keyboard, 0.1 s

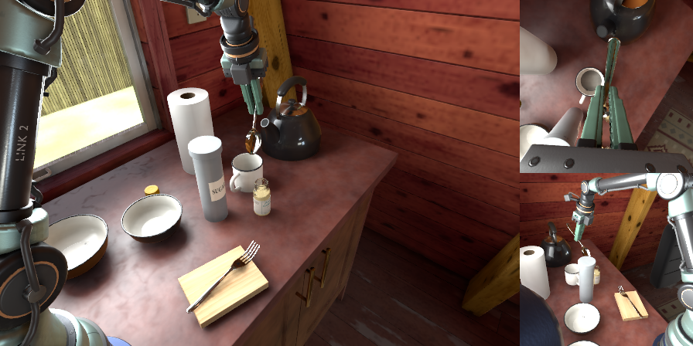R -16 296 611, 14 95 29, 97 -7 -24, 7. Camera 531, -1 62 79, 100 2 0

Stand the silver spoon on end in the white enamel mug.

> a8 f7 w13 i2 q1 l1 x7
